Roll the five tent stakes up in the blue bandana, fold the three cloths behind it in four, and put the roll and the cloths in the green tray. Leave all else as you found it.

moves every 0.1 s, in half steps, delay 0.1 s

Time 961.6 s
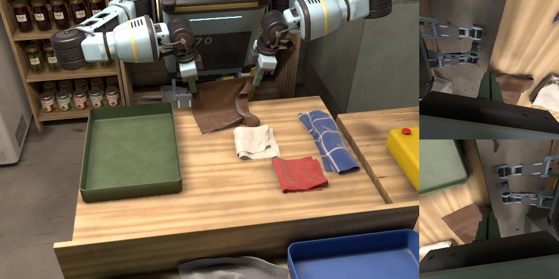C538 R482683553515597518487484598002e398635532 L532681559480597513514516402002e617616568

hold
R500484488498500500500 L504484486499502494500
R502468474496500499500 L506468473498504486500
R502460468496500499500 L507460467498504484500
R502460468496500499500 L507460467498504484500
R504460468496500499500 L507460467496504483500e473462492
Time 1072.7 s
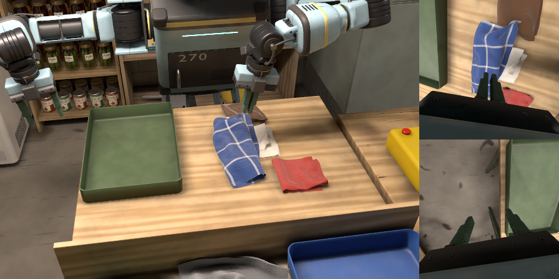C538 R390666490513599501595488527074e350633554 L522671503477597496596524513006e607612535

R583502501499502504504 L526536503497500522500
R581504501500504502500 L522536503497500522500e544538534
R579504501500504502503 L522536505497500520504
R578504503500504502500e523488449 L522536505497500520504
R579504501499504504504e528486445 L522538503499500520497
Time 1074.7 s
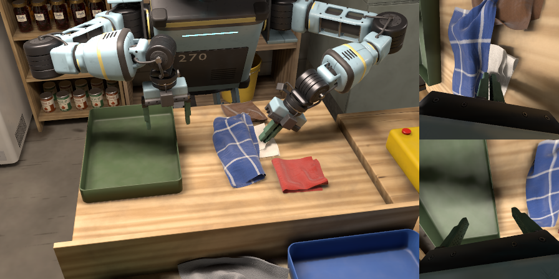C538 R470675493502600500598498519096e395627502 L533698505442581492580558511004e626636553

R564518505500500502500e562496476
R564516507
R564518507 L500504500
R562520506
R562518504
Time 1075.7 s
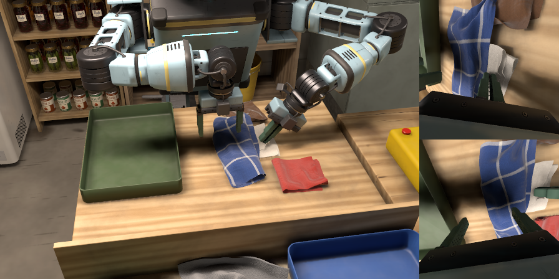C538 R505685497500600500598500519096e430630495 L534698505442581492580559511004e626636553

hold
L500502500500500500500
hold
R500502500
R502512500
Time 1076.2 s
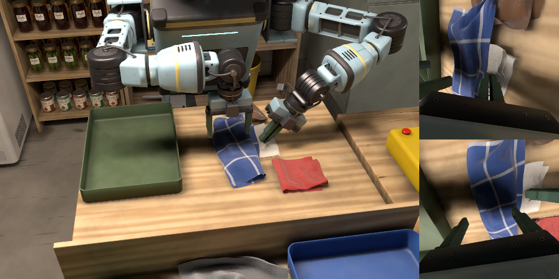C538 R508686497500600500598500519096e431630495 L534698505442581492580559511004e626636553

R502522500
R502528500
R502528500
R502528500
R502526500
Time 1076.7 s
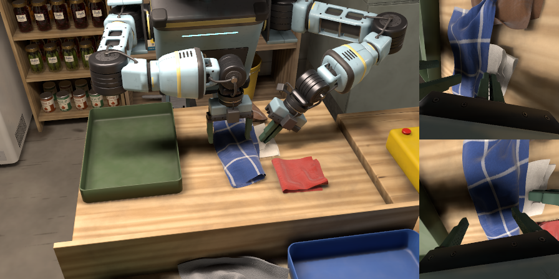C538 R508692497500600500598500519096e432634495 L534698505442581492580559511004e626636553

R500516498
R500506500
hold
hold
hold
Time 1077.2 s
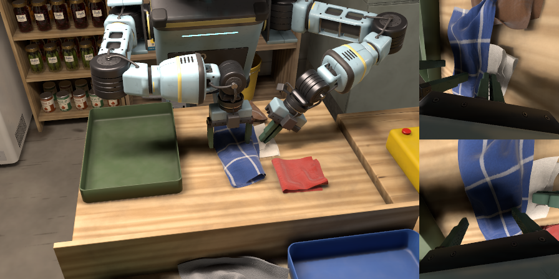C538 R508695497500600500598500518096e432635495 L534698505442581492580559511004e626636553

R500506500
R500512498
R500510498
hold
hold
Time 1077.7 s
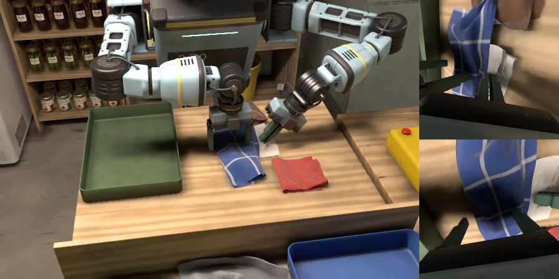C538 R508696497500600500598500519096e432636495 L534698505442581492580559511004e626636553

hold
hold
R500506500
R500512500
R500510500
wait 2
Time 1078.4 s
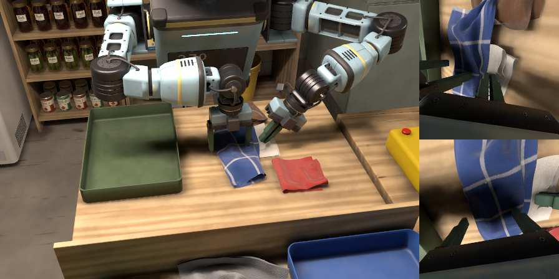C538 R509697497501600500598499519096e432637495 L534698505442581492580559511004e626636553

hold
R498492500 L504490501500500498500
R498476500 L508476501501500496500
R502468500 L514468502501500496500
R506470503498500502481 L520466505501500494508
R512480504500502502500 L531464510501500490500
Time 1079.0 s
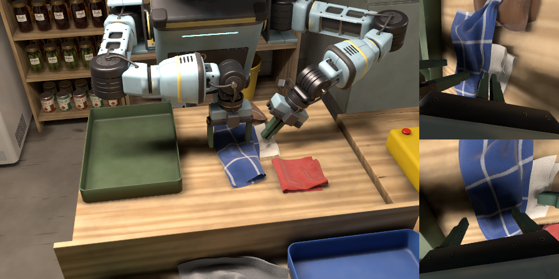C538 R509693497500600500598500519096e432635495 L535694505443582492581557511005e627634554

R518486504499502504468 L545464514502500484510
R521490507499502504500e532486502 L556464518502500482500e516470530
R523494507499504504477e530484504 L560462518502500482509
R525496507499504504500e534492505 L560462520503500480500
R527498508499502506483 L560464522503500480510
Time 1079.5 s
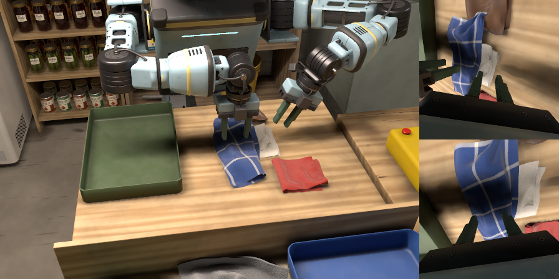C538 R514689499497600499599503516040e440631496 L549682509456590493589544512030e631626564

R529502508499502506500 L561466528505500480500
R531502508497502506487 L562464533505500478510
R533506509499502508500 L562466537503502478500
R535506509499502508491 L561466539503502478509
R537506509499502508500 L561466539503500478500
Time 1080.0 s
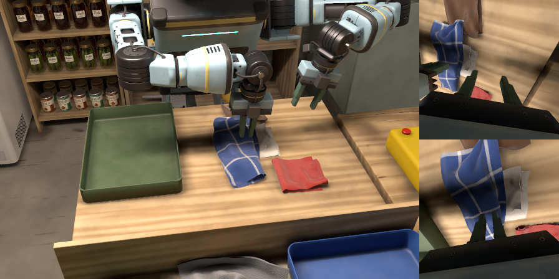C538 R521690501491600499599509514015e450631497 L564674517473596496595528513050e634625573

R533506509499502506500 L556468534503500478500
R519504507499500504500 L534480521
R506502501 L511494508
hold
hold
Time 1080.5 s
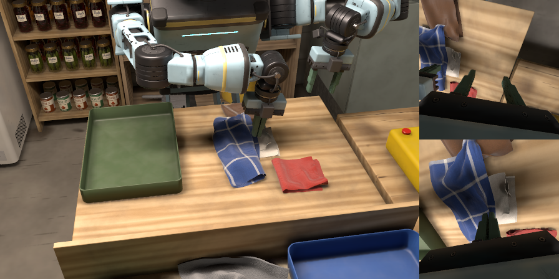C538 R528691502486599498598514513003e459632500 L575667524486599498598515513059e636625581

hold
hold
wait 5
R501508504
R501518508
R501522510
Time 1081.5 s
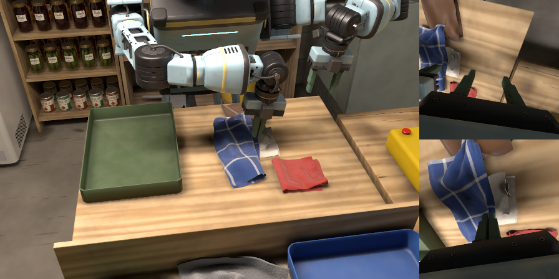C538 R528693503486599498598514513003e459633500 L575667524486599498598515513059e636625581

R501520508
R499518506
R499516504
R500514502
R500512502
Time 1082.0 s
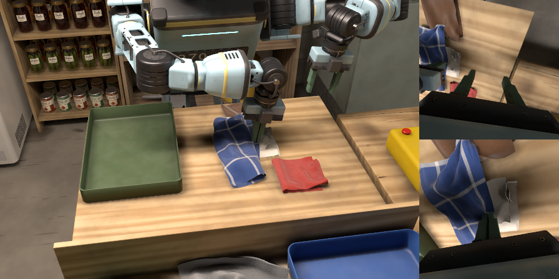C538 R528697505486599498598514513003e460636500 L575667524486599498598515513059e636625581

R500508500
R500504500
hold
hold
hold
R500504500e500494500
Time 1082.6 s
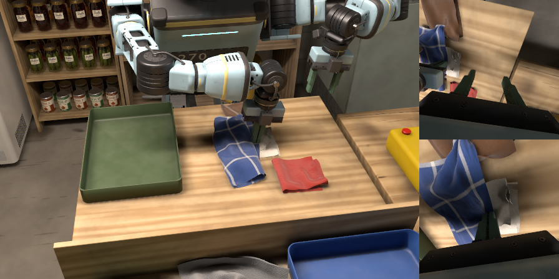C538 R528699505486599498598514513003e460636500 L575667524486599498598515513059e636625581

R500508500
R500508500
R500508500
hold
R500502500
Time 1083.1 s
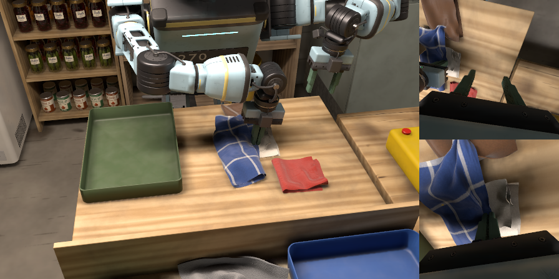C538 R528700505486599498598514513003e460636500 L575667524486599498598515513059e636625581

hold
R500502500
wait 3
R496498499501500496500
R492496499501500492500
R494500497
R498504500
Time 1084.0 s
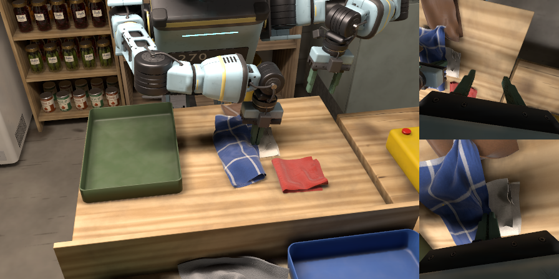C538 R527700505490599499599511513002e457637499 L575667524486599498598515513059e636625581

R500506500
R500506500
hold
hold
hold
